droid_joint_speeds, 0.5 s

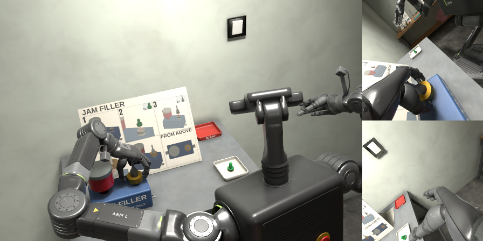R joints -4 64 73 140 90 -93 106, 349 -363 242, 57 67 -47, 63 -73 -27, 96, tips 15 -12 123, 21 106 124, 4 106 125, -13 107 122, -28 104 102. L joints 114 55 -94 88 131 -82 -67, 494 231 112, 1 0 -100, 16 99 0, 58, tips 15 -10 125, 24 -83 125, 6 -83 126, -10 -40 66, -21 -39 60. Torso joints 171. Base. Camera -510 521 955, 77 -37 -53, -47 -88 -7

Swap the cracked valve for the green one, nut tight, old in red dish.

[0.01, 0.01, 0.01, 0.00, 0.01, 0.00, 0.01, 0.00, 0.000, 0.000, 0.000, 0.000, 0.000, 0.000, 0.000, 0.000, 0.000, 0.000, 0.000, 0.000, 0.000, 0.000, 0.000, -0.05, -0.37, 0.03, -0.42, 0.05, -0.71, -0.96, 0.40, 0.000, 0.000, 0.000, 0.000, 0.000, 0.000, 0.000, 0.000, 0.000, 0.000, 0.000, 0.000, 0.000, 0.000, 0.000, -0.002, 0.000, 0.000, 0.000]
